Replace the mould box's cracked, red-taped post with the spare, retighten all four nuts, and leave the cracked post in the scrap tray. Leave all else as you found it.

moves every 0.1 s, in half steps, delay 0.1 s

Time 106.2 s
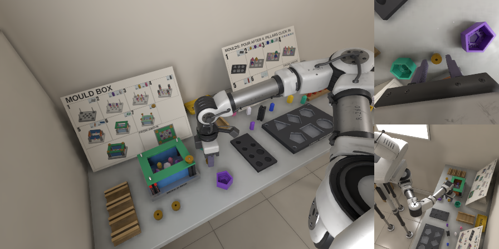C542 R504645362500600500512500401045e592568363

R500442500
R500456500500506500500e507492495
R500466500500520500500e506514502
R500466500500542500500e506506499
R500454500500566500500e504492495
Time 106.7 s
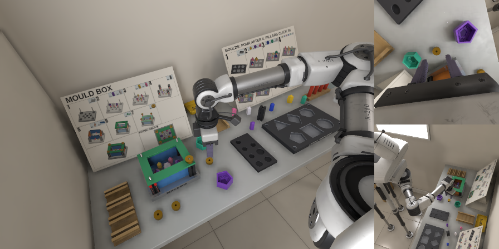C542 R504632362500600500502500400045e594564361

R497440498500586500500e499484494
R492438494500600500500e492492501
R486446489500606500500e484484500
R478456483500608500500e475488506
R469468475500608500500e466500514
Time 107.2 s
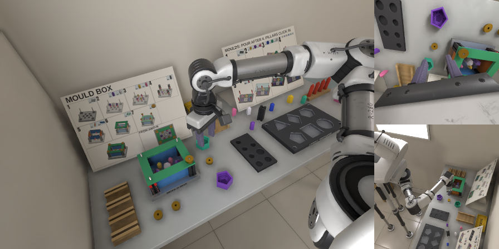C542 R502617361500600500425500434045e593561360

R461480469500608500500e458496515
R454494464500610500500e451496517
R450504460500610500500e446488514
R456520465500606500500e452502516
R470536476500598500500e466504511
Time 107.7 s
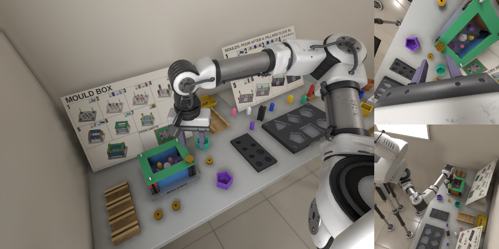C542 R491614352500600500404500528045e581559364

R484540488499580502500
R495530496499554502500
R500518500500528500500
R500506500500510500500
R500502500
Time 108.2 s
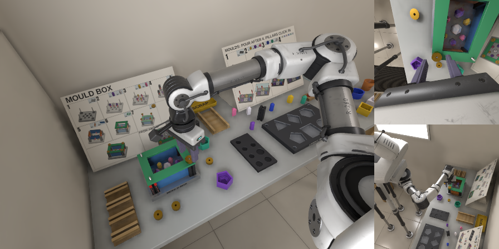C542 R488622349500600500431500573045e576558365

hold
hold
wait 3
R498506499500504500500
R498514499500508500500
R500520500
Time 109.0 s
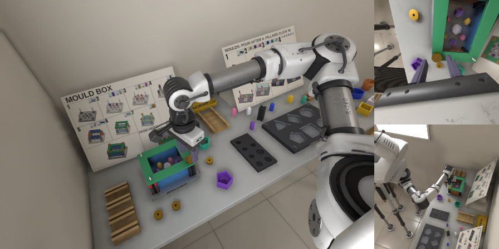C542 R488623349500600500433500574045e576559365

R500522500500502500500
R500522500
R500518500500502500460
R500510500500500500460
R500504500500500500460
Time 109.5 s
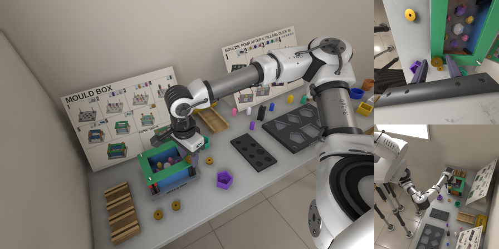C542 R488628349500600500435500576045e575560365

R500500500500500500460
R500500500500500500472
hold
R500500500500492500500
R500500500500450500500
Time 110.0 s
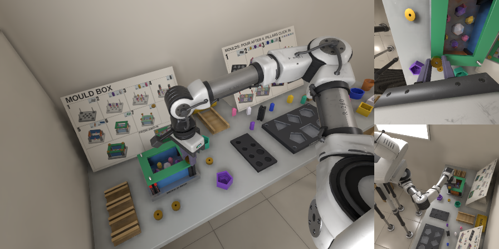C542 R488629349500600500434500575026e575560365

R500500500500406500500
R500500500500384500500e499544514
R500500500500380500500
R500500500500380500500
R500500500500378500500
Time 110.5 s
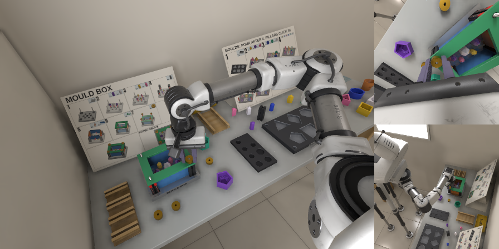C542 R488628349500600500400500494025e575568368

R500500500500378500500
R500500500500380500500
R500500500500380500500e494538508
R500500500500378500500
R500500500500378500500
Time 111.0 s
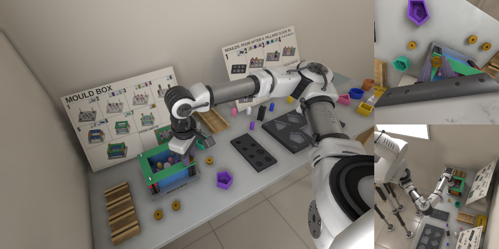C542 R488628349500600500462500407025e574578370

R500500500500380500500
R500500500500380500500e494508501
R500500500500380500500e498494499
R500500500500378500500
R500500500501378498500
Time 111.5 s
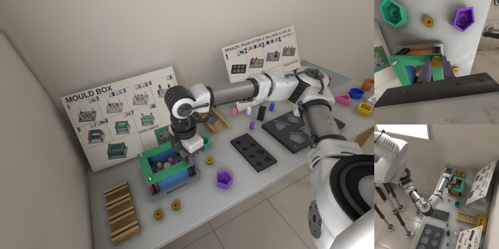C542 R488628349500600500567500426025e574582371

R500500500501380498500e498488499
R500500500500380500500
R500500500500378500500
R500500500500378500500e497506500
R500500500500380500500e502482497
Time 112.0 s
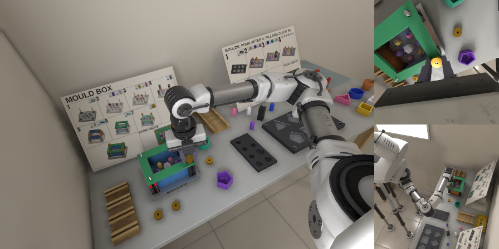C542 R488628349500600500596500529025e574583371

R500500500500380500500
R500500500501380498500
R500498500501386498514
R500500500500428500510
R500500500500474500500
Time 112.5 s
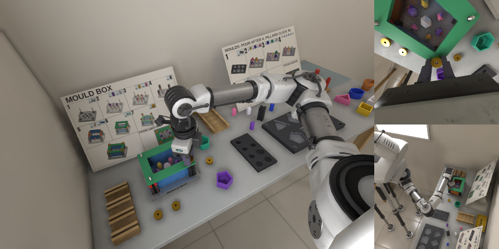C542 R487628349499600500522500597025e573585371

hold
hold
hold
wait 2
R500500500500550500500
R500500500500600500500
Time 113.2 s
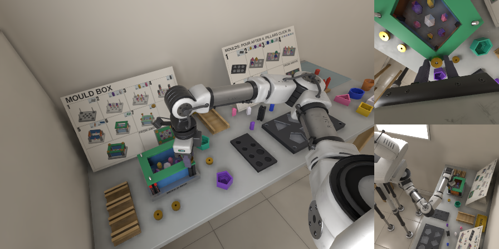C542 R487628349499600500518500598035e573585372

R501498498500618500500
R500498500500620500500
R500500500500622500500
R500500500500622500500
R500500500500620500500
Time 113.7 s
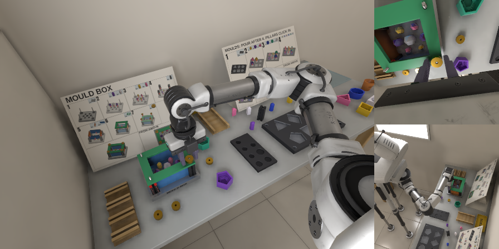C542 R487628349500600500594500535035e574578371

R500500500499620502500
R500500500499620502500
R500500500500622500500
R500500500500622500500
R500500500500620500500
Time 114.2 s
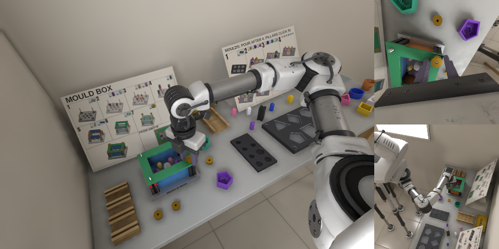C542 R488628349500600500572500431035e575569368

R500500500500620500500e501466488
R500500500500620500500e501496498
R500500500502620501500e501498498
R500500500502620501500e499506502
R500498500500622500500e500500500
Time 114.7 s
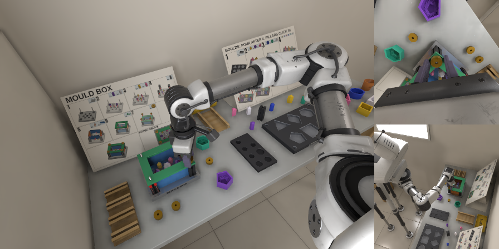C542 R487628349500600500469500405035e575563366

R500500500500622500500e499504502
R500500500500620500500e500500500
R500500500500620500500e501488496
R500500500500620500500e500500500
R500500500500620500500e500498500
